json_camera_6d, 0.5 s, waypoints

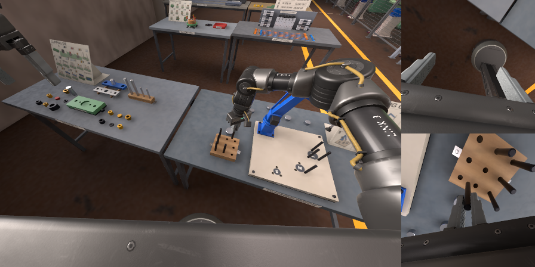R 184 -25 719, 0 61 80, -92 32 -24, 11. L -423 -135 331, 0 61 79, 100 2 -2, 110. Base. Head 2 52. Camera 672, 0 -61 -79
{"right": {"position": [0.184, -0.025, 0.719], "rotation": [0.396, 0.730, -0.557, -0.918, 0.318, -0.236], "gripper": 0.011}, "left": {"position": [-0.423, -0.135, 0.331], "rotation": [0.031, -0.793, 0.609, 1.000, 0.024, -0.019], "gripper": 0.110}, "base": [0.000, 0.000, 0.000], "head": [0.031, 0.916]}

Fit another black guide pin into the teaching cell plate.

{"right": {"position": [0.368, 0.030, 0.668], "rotation": [0.388, 0.730, -0.563, -0.922, 0.306, -0.238], "gripper": 0.000}, "left": {"position": [-0.422, -0.135, 0.330], "rotation": [0.031, -0.793, 0.609, 1.000, 0.025, -0.018], "gripper": 0.110}, "base": [0.000, 0.000, 0.000], "head": [0.031, 0.916]}
